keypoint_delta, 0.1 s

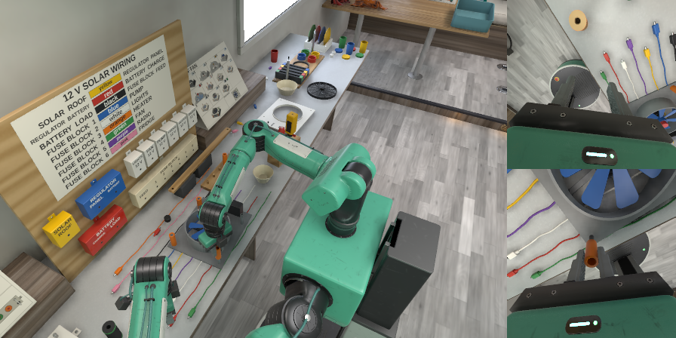R -119 1065 666, 0 100 1, 74 -1 67, 21. L -232 952 403, 0 100 -1, -37 1 93, 56. Base. Camera 1160, 1 70 71, 100 -1 0

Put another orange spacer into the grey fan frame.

R500526500507501506492501493 L500500500499500501499500501 B500500500
